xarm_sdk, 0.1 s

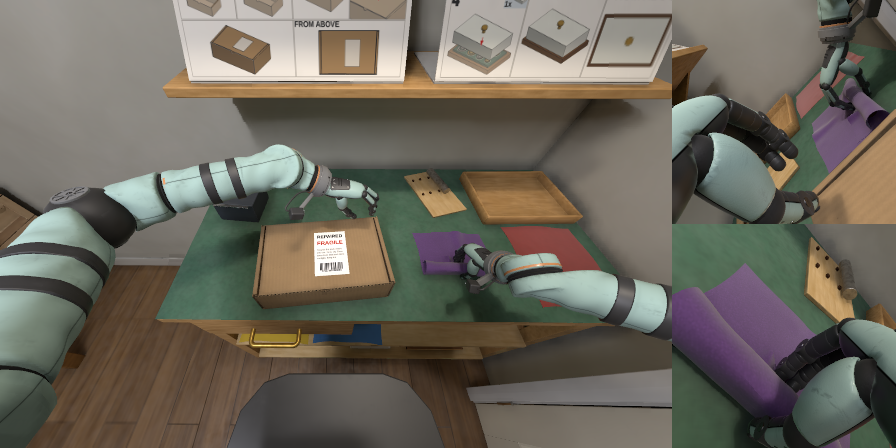R 420 -320 17, 4 0 -100, 100 -1 4, 25, tips 12 17 105, 17 55 105, 3 55 105. L 495 -62 144, 2 -39 -92, -3 92 -39, 29, tips 12 -19 104, 18 -60 105, 3 -60 105. Base. Head 0 43. Camera 154 -2 537, 62 0 -79, 0 -100 0
right.set_servo_cartesian([419.8, -320.2, 16.7, 177.6, -0.2, 89.4])
right.set_gripper_position(265)
right.move_thumb(12.0, 17.5, 104.6)
right.move_index(17.4, 55.4, 105.3)
right.move_middle(3.1, 55.0, 105.5)
left.set_servo_cartesian([495.0, -62.0, 144.0, -157.0, 0.1, -177.9])
left.set_gripper_position(301)
left.move_thumb(12.4, -18.9, 104.2)
left.move_index(17.8, -60.0, 105.0)
left.move_middle(3.1, -60.2, 104.9)
base.move(0.0, 0.0, 0.0)
head.move(-0.1, 43.0)

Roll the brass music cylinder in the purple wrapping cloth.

right.set_servo_cartesian([420.0, -320.1, 16.7, 177.6, -0.2, 89.4])
right.set_gripper_position(229)
right.move_thumb(13.0, 23.5, 104.6)
right.move_index(18.4, 57.5, 105.3)
right.move_middle(3.1, 58.0, 105.5)
left.set_servo_cartesian([495.2, -61.9, 143.9, -156.9, 0.1, -177.9])
left.set_gripper_position(304)
left.move_thumb(12.6, -19.5, 104.3)
left.move_index(17.8, -59.4, 105.0)
base.move(0.0, -0.1, 0.0)
head.move(-0.2, 43.0)
